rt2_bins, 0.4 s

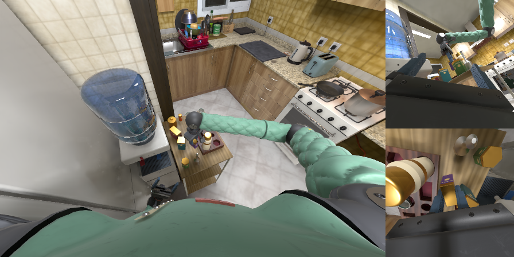R 537 -42 126, 1 0 -100, -65 76 0, 26. L 328 128 16, 41 -54 73, -18 -84 -52, 110. Base. Head -4 54. Camera 129 -7 832, 58 -4 -81, -7 -100 0

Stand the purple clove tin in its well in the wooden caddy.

0 175 111 128 128 129 184 254 128 128 128 128 128 128 0 128 128 128 128 128
